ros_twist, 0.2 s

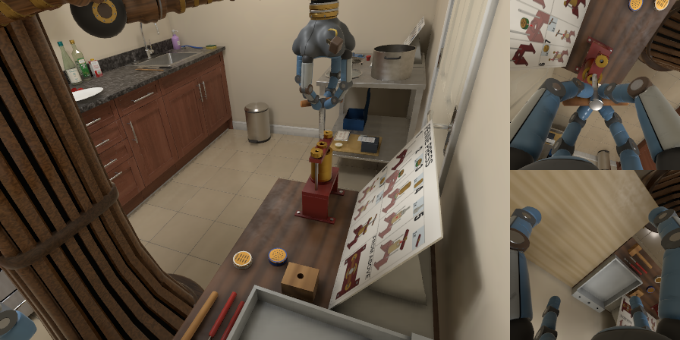R 550 -434 368, 0 0 -100, 0 100 0, 195, tips 0 -110 179, 109 0 179, 0 109 179, -109 0 179. L 636 330 334, 0 -1 -100, -31 -95 0, 19, tips 0 20 176, 18 1 176, -2 -18 176, -19 -1 176. Camera 809 -354 590, -41 74 -53, 90 43 -10

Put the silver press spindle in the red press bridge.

right_twist: {linear: {x: 0.000, y: 0.000, z: 0.000}, angular: {x: 0.00, y: 0.00, z: 0.00}}
right_gripper: {position: 0.195}
right_thumb: {thumb_x: 0.000, thumb_y: 0.000, thumb_z: 0.000}
right_index: {index_x: 0.000, index_y: 0.000, index_z: 0.000}
right_middle: {middle_x: 0.000, middle_y: 0.000, middle_z: 0.000}
right_ring: {ring_x: 0.000, ring_y: 0.000, ring_z: 0.000}
left_twist: {linear: {x: -0.011, y: 0.089, z: -0.038}, angular: {x: 0.00, y: 0.01, z: 0.19}}
left_gripper: {position: 0.003}
left_thumb: {thumb_x: 0.000, thumb_y: 0.000, thumb_z: 0.000}
left_index: {index_x: 0.000, index_y: 0.000, index_z: 0.000}
left_middle: {middle_x: 0.005, middle_y: 0.000, middle_z: 0.000}
left_ring: {ring_x: 0.000, ring_y: 0.000, ring_z: 0.000}
